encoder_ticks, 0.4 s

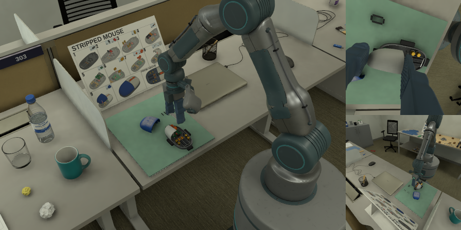R joints -12 29 113 4 49 -81, 468 104 83, -19 2 -98, -98 1 19, 58. Torso joints 84. Base. Camera -283 645 981, 60 -41 -69, -58 -81 -3
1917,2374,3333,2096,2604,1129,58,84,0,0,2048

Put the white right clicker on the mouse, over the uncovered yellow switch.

1908,2393,3370,2103,2548,1135,57,84,0,0,2048
